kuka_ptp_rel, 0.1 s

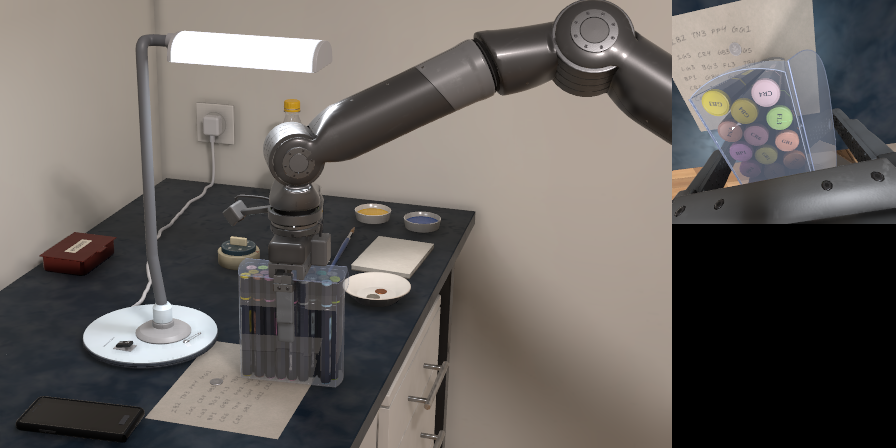R joints 63 58 44 71 -40 67 -158, 596 -453 92, -1 1 -100, -63 -78 0, 110. Camera 1180 729 710, -45 -82 -35, -88 47 1

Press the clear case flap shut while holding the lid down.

PTP_REL {A1 -0.20, A2 0.28, A3 -0.10, A4 -0.29, A5 -0.07, A6 -0.04, A7 0.00}
